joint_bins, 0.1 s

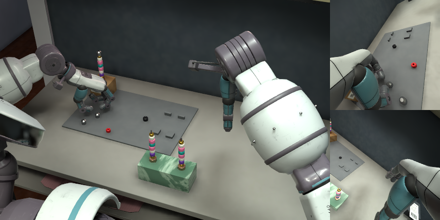R joints 97 78 -22 125 -99 97 -140, 590 -403 306, 0 0 -100, 100 0 0, 119, tips 21 -14 152, 30 130 154, 6 130 155. L joints 102 40 -61 95 78 -66 -8, 826 92 29, 1 -2 -100, -57 82 -2, 8, tips 24 -38 133, 26 -78 135, 9 -54 93. Torso joints 271. Base. Camera -406 -519 1071, 76 22 -61, 26 -96 -3

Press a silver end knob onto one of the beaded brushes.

128 128 128 128 128 128 128 255 128 128 128 128 128 128 128 128 128 128 128 128 128 128 128 128 16 128 128 128 128 128 128 128 128 128 128 128 128 128
